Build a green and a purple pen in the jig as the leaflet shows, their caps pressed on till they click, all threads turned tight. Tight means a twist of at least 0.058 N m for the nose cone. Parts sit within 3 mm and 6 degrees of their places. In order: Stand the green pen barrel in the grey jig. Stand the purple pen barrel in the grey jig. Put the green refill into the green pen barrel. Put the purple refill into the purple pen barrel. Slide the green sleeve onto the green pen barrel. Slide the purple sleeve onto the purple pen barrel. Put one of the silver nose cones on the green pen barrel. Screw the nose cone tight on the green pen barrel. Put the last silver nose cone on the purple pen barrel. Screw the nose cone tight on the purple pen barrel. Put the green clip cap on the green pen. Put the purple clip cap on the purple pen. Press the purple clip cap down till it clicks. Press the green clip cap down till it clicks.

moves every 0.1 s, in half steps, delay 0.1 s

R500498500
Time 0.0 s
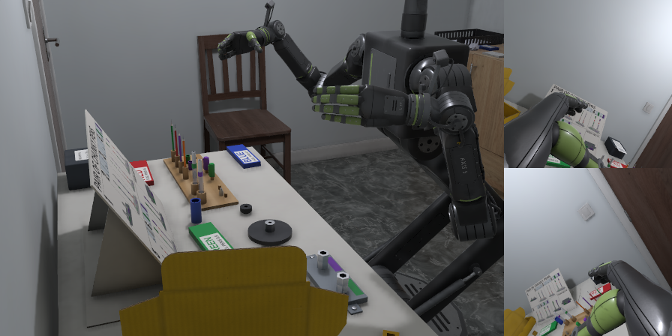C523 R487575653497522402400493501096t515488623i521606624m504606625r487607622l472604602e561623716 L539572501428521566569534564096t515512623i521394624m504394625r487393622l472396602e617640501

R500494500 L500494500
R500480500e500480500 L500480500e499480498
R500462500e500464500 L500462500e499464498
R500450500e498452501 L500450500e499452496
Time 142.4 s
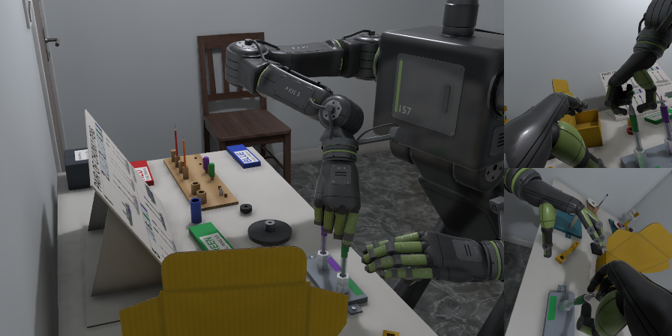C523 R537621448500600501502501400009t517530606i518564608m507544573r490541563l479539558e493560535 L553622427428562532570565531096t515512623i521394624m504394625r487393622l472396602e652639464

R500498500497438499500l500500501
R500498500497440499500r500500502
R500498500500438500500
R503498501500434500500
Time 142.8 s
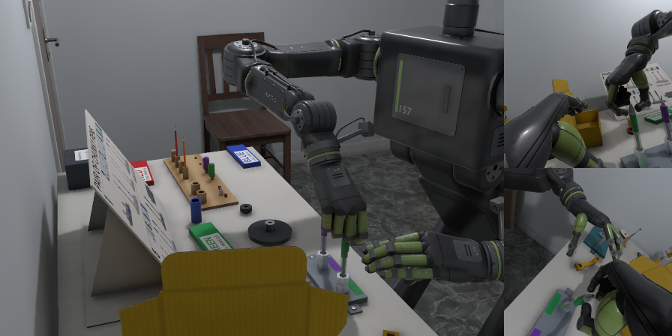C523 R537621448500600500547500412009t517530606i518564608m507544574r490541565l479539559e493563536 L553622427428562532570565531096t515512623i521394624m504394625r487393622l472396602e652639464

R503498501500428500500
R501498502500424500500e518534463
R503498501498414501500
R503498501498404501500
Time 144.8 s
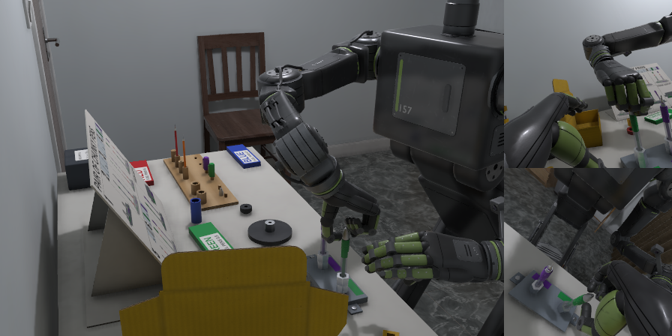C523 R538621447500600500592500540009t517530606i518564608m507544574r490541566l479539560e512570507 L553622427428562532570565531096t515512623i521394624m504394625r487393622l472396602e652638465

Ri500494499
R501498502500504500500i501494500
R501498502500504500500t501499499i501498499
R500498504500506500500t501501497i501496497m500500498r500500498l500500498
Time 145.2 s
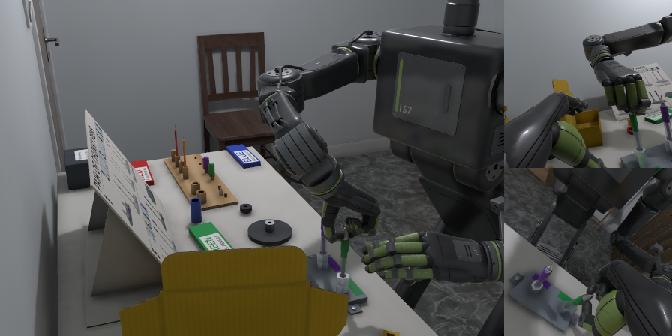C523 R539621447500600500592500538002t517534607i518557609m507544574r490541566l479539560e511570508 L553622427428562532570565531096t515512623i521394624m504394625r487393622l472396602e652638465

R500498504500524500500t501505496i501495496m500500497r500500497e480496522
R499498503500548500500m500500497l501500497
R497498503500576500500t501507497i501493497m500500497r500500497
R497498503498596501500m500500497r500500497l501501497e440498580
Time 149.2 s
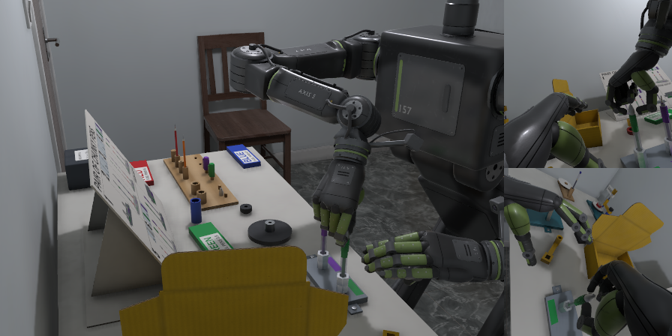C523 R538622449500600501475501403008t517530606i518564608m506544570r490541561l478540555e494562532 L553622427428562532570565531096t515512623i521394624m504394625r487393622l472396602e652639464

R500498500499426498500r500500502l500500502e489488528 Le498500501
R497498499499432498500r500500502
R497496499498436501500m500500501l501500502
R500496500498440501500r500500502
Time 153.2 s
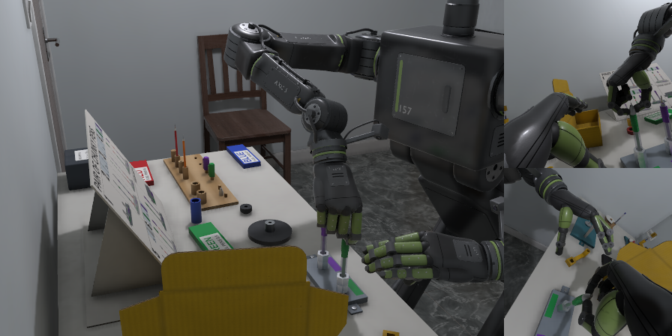C523 R537621448500600500503500400001t517535606i520557608m507545562r490542556l478542551e494552534 L553622427428562532570565531096t515512623i521394624m504394625r487393622l472396602e652639465

R502500506500592500500
R502500506500602500500e538504429
R501500504500610500500
R503498503501612502500
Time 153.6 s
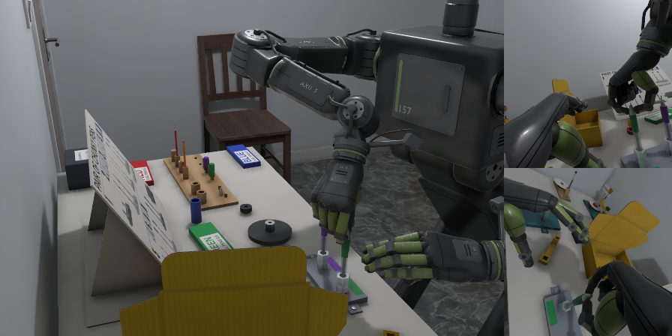C523 R537621449501600499439500421001t518535606i520557608m507545562r490543556l478542551e501554521 L553621427428562532570565531096t515512623i521394624m504394625r487393622l472396602e652639465

R506498504502610499500
R506500504502606499500
R504500505502588499500
R504498505502564499500
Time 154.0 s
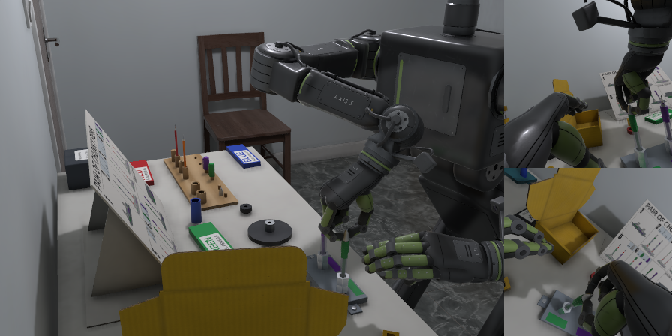C523 R538621449500600499401500487001t517535606i520557608m507545562r490543556l478542551e512561507 L553622427428562532570565531096t515512623i521394624m504394625r487393622l472396602e652639465

R504498505502536499500
hold
hold
hold
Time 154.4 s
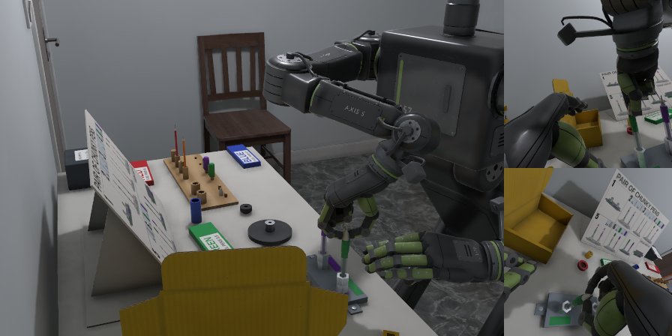C523 R538621449500600500400500509001t518535606i520557608m507545562r490543556l478542551e514563504 L553622427428562532570565531096t515512623i521394624m504394625r487393622l472396602e652639465

hold
R501498502500498500500t502507497i500493496
R501498502500494500500t501502499i500498499
R499498503500476500500t500499500i500501500
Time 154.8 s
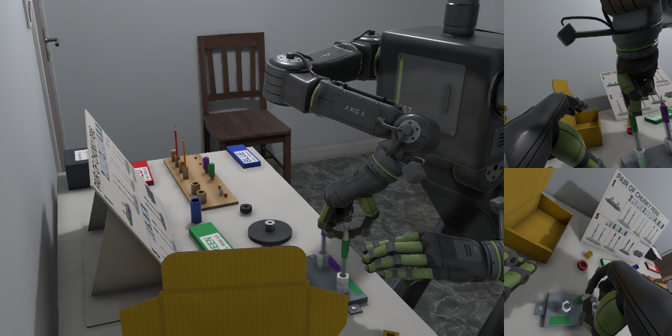C523 R538621449500600500400500508001t518535606i519557608m507545562r490543556l478542551e514562505 L553622427428562532570565531096t515512623i521394624m504394625r487393622l472396602e652639465

R498500501500452500500t500497500i501503500
R498500501500424500500t499495500i500505500e457508544 Le501500502
R498498501500402500500t500496500e442516562
R496498501500392500500t500499500i499504500m500499503r500499502l500499501e437512577
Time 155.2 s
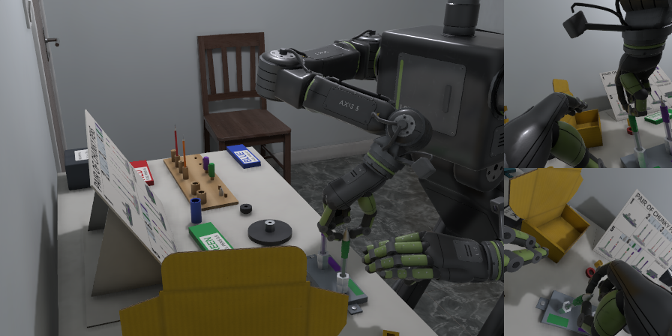C523 R538622449500600500406500466007t518531606i520561608m507545562r490543556l478542551e506563513 L553622427428562532570565531096t515512623i521394624m504394625r487393622l472396602e652639465

R499498503500390500500m500499506r500496503l500499503
R501498502499390498500i499501499m500500507r500499505
R500496500499394498500m500500506r500499503l501499505
R500496500500406500500t500500501i499500500m500500505r499501505e473486559
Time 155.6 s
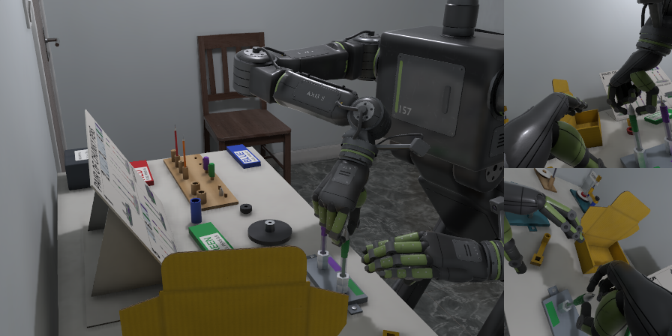C523 R537622449500600501459501409008t518531606i519564608m507544569r490541560l478541554e495563530 L553621427428562532570565531096t515512623i521394624m504394625r487393622l472396602e652639464

R499496498497416499500m500499504l500500503
R499498498497426499500r500501503l500500502
R498500501499434498500r500500502
R498498501500440500500
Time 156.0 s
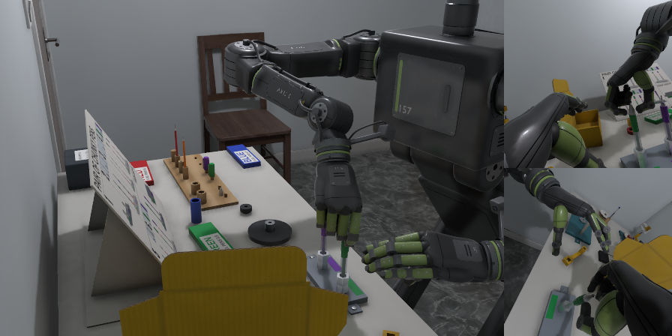C523 R537622448499600500518500402008t518531607i518564608m507543573r490541564l478540558e493561537 L553622427428562532570565531096t515512623i521394624m504394625r487393622l472396602e652639465

R500496500500440500500l501500501
R502498499500438500500r500499501
R502498499500434500500l500499501
R503498501500430500500m500500501l500499501
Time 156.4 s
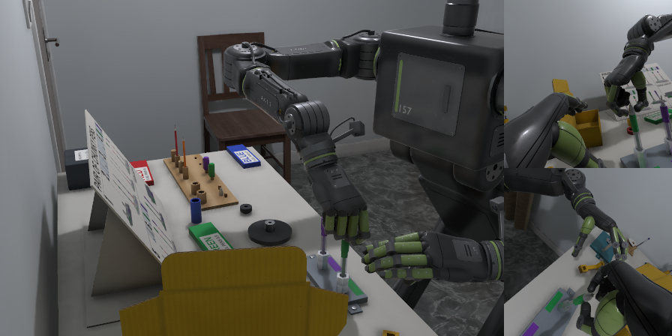C523 R537622448500600500559500419008t518531607i518564608m507543574r490541565l479540559e493566535 L553622427428562532570565531096t515512623i521394624m504394625r487393622l472396602e652639465

R503498501500424500500
R503498501500412500500
R503498501500402500500e542514425
R505498502498394501500
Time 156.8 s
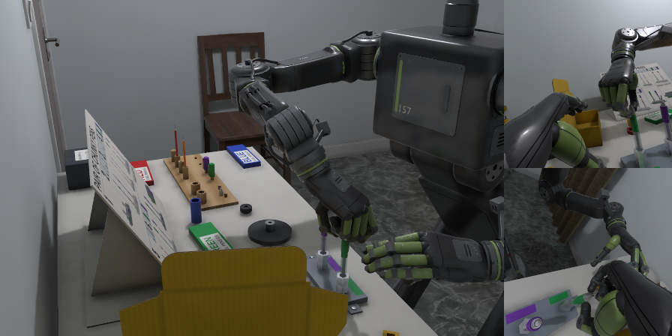C523 R537622447500600500594500466008t518531607i518564608m507543574r490540566l478539560e499572523 L553622427428562532570565531096t515512623i521394624m504394625r487393622l472396602e652639465

R505498502498392501500e563486411
R503498503500410500500
R501496504500436500500
R500500504501466502500
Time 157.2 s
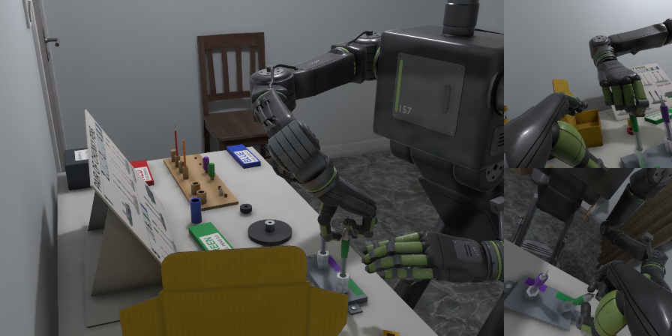C523 R538621447501600500594499534008t518531607i518564608m507543574r490540566l478539560e511570508 L553622427428562532570565531096t515512623i521394624m504394625r487393622l472396602e652639465

hold
hold
hold
Rt500505500i501495500
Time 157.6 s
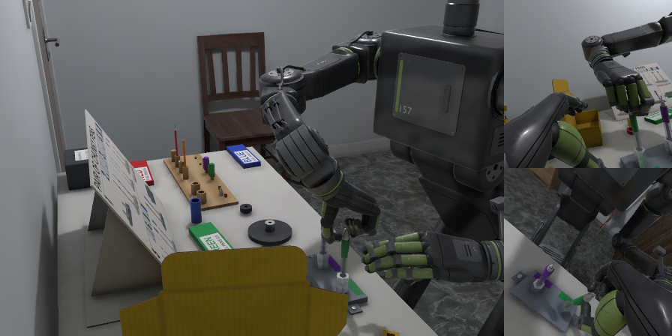C523 R538622447500600500590500543008t518531607i518564608m507543574r490540566l478539560e512570507 L553622427428562532570565531096t515512623i521394624m504394625r487393622l472396602e652639465

R501498502500502500500
Ri500495500
R500498504498504501500i500495500
Rt500498499i500498499
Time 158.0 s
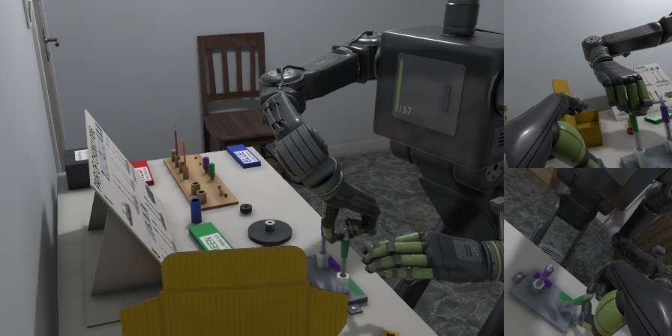C523 R538622447500600500591500541001t518535607i518559609m507543574r490540566l478539560e512570507 L553622427428562532570565531096t515512623i521394624m504394625r487393622l472396602e652639465

R499498503500506500500t500501497i500497497m500500498r500500498l500501498
R501498502500522500500t501504496i501496496m500500497r500500497l501500497e486498514
R501498502500542500500m500500497r500500497l501501497
R497498503500566500500t500505498i501495498m500500497r500500497l501501497
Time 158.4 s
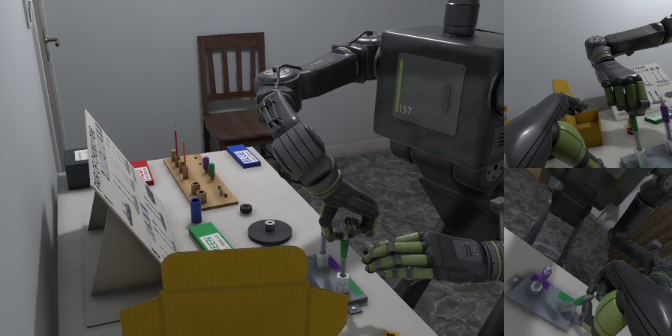C523 R538622447500600500597500526001t518535605i519558607m507543572r490540563l479539557e508570511 L553622427428562532570565531096t515512623i521394624m504394625r487393622l472396602e652639465

R497498503500586500500m500500497r500500497e445504571
R497496503498596501500m500500497r500500497l500500498
R497496503497596499500m500500497r500500497l500500498e451482576
R499498503497586499500m500500497l500500498
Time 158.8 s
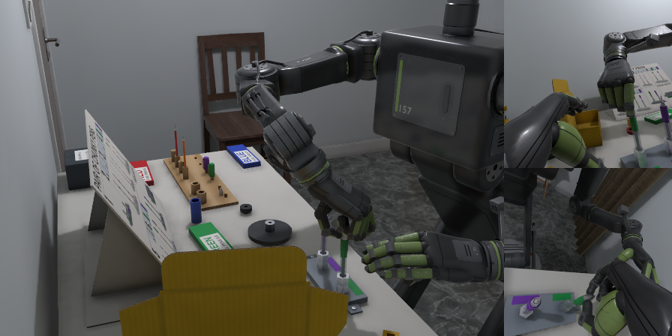C523 R537622447500600500592500461001t517535605i519558607m507543568r490540560l479540554e497569526 L553622427428562532570565531096t515512623i521394624m504394625r487393622l472396602e652639465

R499498503497578499500m500500497r500501497l500501498
R500498504500568500500
R498496505500562500500m500501497l500501498
R500496504500558500500e495446517
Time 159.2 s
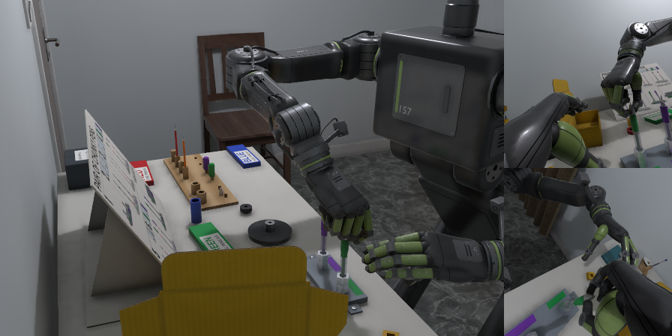C523 R537622448500600500561500421001t517535605i519558607m507544565r490541557l478541552e493562535 L553622427428562532570565531096t515512623i521394624m504394625r487393622l472396602e652639464

R500496504497556499500r500501499 Le501496502
R500498504499554498500t502504499i501495498m500501499
R500498504500554500500t502502499i500496499r500502499e505472496
R501500504500554500500
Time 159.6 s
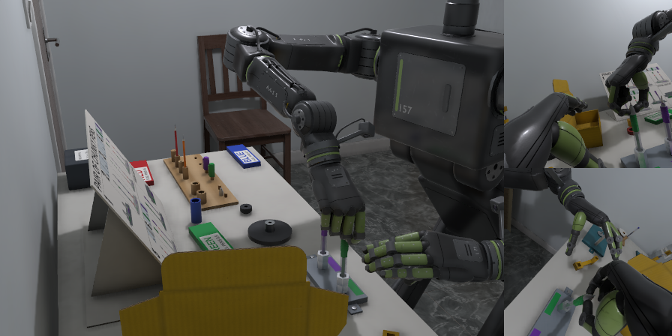C523 R537622448500600500526500403002t517535606i519558607m507545563r490542556l478541551e494553535 L553622427428562532570565531096t515512623i521394624m504394625r487393622l472396602e652639465

R500498504500554500500t502503499
R500496504500552500500i501496498
R501498504500548500500t502504498
R503498503500530500500t502505498i501495497
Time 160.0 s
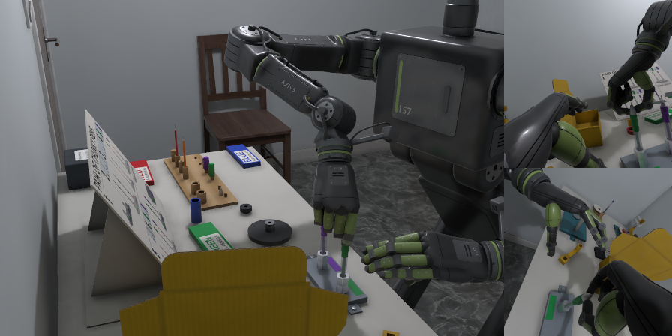C523 R537622448500600500489500401001t517535606i519557607m507545563r490543556l478541551e495553533 L553622427428562532570565531096t515512623i521394624m504394625r487393622l472396602e652639464

Rt501506498i501494498
hold
hold
R503498503500500500500t502504498i501496498
Rt500501499i500499499
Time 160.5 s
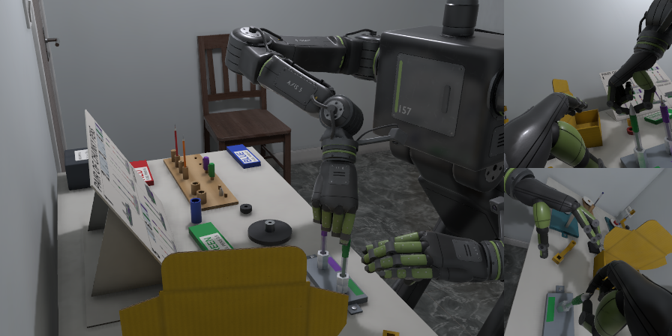C523 R537621448500600500484500401001t517535606i519557608m507545563r490543556l478541551e495554532 L553622427428562532570565531096t515512623i521394624m504394625r487393622l472396602e652639464

Rt500499500i500501500
Rt500496500i499503500
Rt500495500i499505500
R501498502
Rt501499500i500503500m500499502r500499502l500499501
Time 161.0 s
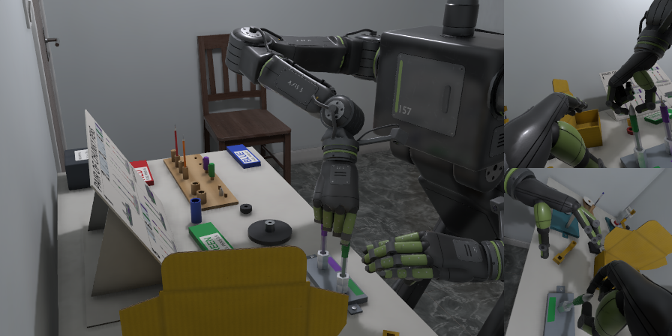C523 R537621448500600500484500401008t517530606i518561608m507545563r490543556l478541551e495554532 L553622427428562532570565531096t515512623i521394624m504394625r487393622l472396602e652639464

Rm500499506r500498504l500499503
Ri500501500m500498507r500499503
R501498502m500499507r500499506l501499505
R503498503m499500506
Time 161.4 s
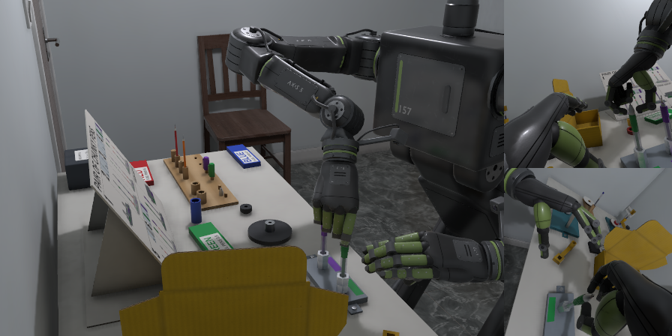C523 R537622448500600500484500401007t518531606i518563608m507543570r490541560l478540555e495554532 L553622427428562532570565531096t515512623i521394624m504394625r487393622l472396602e652639464

Rl500500503
Rr500500502l500500502
Rm500500501r500500502l500500502
hold
Rr500499502
hold
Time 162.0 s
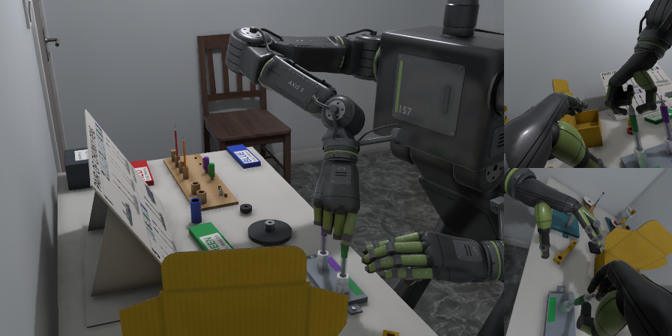C523 R537622448500600500484500401008t518531606i518563608m506543574r490540566l478540559e495554532 L553622427428562532570565531096t515512623i521394624m504394625r487393622l472396602e652639464

hold
R500498500l501499501
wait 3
Rt500505501i501495500
hold
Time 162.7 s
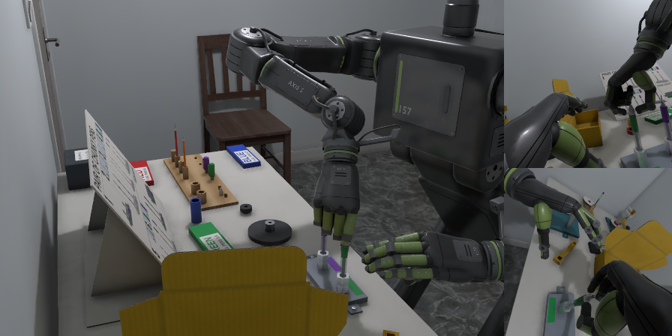C523 R537622448500600500484500401006t518532606i518562608m506543574r490540567l479539560e495554532 L553622427428562532570565531096t515512623i521394624m504394625r487393622l472396602e652639464

Rt500504500i500495500
Ri500495500
Rt501505496i501492496m500500499r500501498l500501499
Rt502513491i503486490m500500497r500500497l500500497
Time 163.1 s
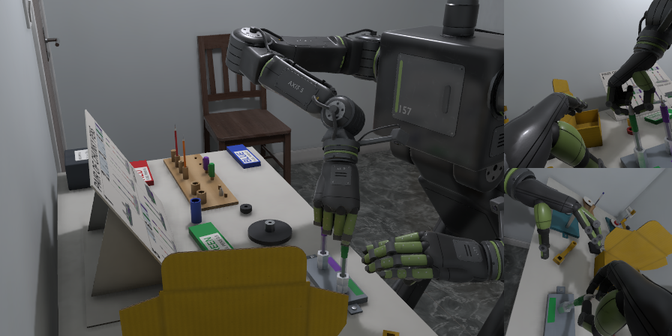C523 R537622448500600500484500401001t518534607i518557608m506543574r490540566l479539560e495554532 L553622427428562532570565531096t515512623i521394624m504394625r487393622l472396602e652639464

Rt503520486i505481485m500500497
Ri504482486m500500497r500500497l501500497
Rt502522487i504480486m500500497r500500497
Rm500500497r500500497l501501497
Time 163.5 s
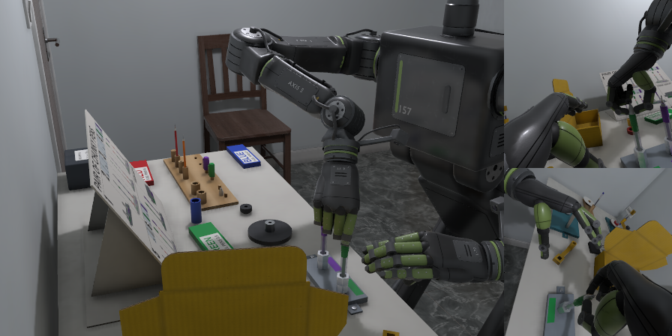C523 R537622448500600500484500401000t518535606i519557608m506543570r491540562l479539556e495554532 L553622427428562532570565531096t515512623i521394624m504394625r487393622l472396602e652639464

Rm500500497r500500497
hold
Ri505479484m500500497r499500497l500500498
hold
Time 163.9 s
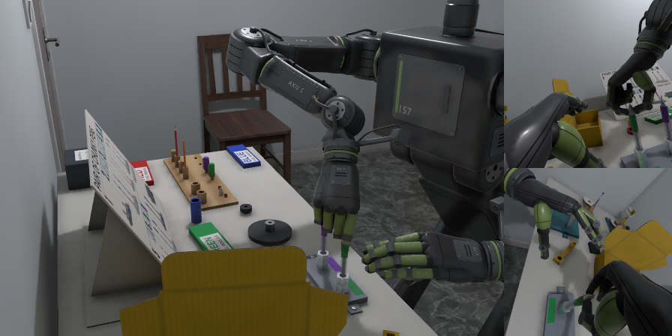C523 R537622448500600500484500401000t518536606i518558608m506543566r491540559l479540553e495554532 L553622427428562532570565531096t515512623i521394624m504394625r487393622l472396602e652639464

Rm500500497r500501498l500500498
hold
hold
R500496504500520500500m500501499r499501499l500501499
R500496506500540500500
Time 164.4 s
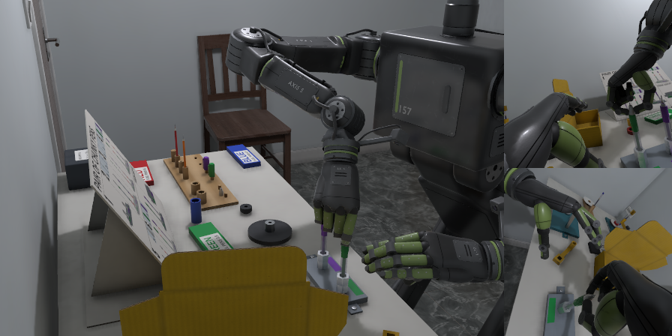C523 R537622448500600500482500402000t518536606i518558608m506543563r491541557l479540552e495554531 L553622427428562532570565531096t515512623i521394624m504394625r487393622l472396602e652639464

R501498504500548500500e517498466
R501498504502550499500m500501500r500502499l500501500
R500498504502550499500t504519488i505480486
R501498504500550500500t503517489i504482487m500501499
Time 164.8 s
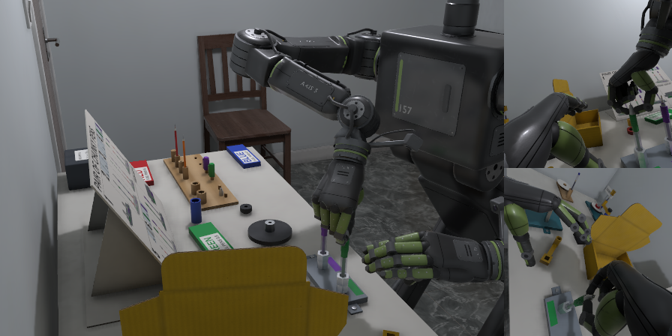C523 R537621448500600500449500414001t517536606i518558608m506545563r490542556l478541551e499554524 L553622427428562532570565531096t515512623i521394624m504394625r487393622l472396602e652639465

R501498504500548500500t502513493i503486491r500501499l500501499
R501498504500548500500t501509495i502489493
R501498504500550500500t502509495e527498462
R501498504501546502500t503510494i503488492
